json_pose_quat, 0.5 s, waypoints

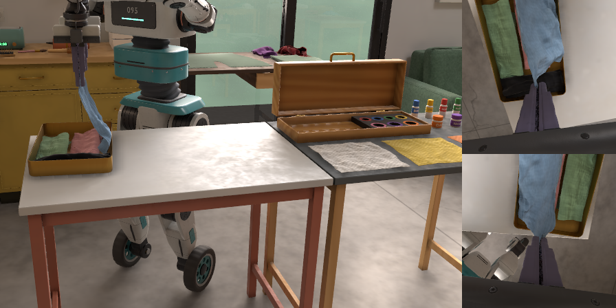R 394 -24 255, -1 0 -100, 65 -76 -1, 2. L 571 128 256, 0 0 -100, -65 76 0, 2. Base. Camera 1747 1252 618, -83 -43 -35, -47 88 3
{"right": {"position": [0.394, -0.024, 0.255], "rotation": [0.003, -0.939, -0.344, 0.002], "gripper": 0.002}, "left": {"position": [0.571, 0.128, 0.256], "rotation": [0.000, 0.344, -0.939, 0.000], "gripper": 0.002}, "base": [0.000, 0.000, 0.000]}

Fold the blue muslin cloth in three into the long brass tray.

{"right": {"position": [0.413, -0.046, 0.230], "rotation": [0.003, -0.939, -0.345, 0.002], "gripper": 0.000}, "left": {"position": [0.590, 0.105, 0.230], "rotation": [-0.002, 0.344, -0.939, 0.001], "gripper": 0.003}}
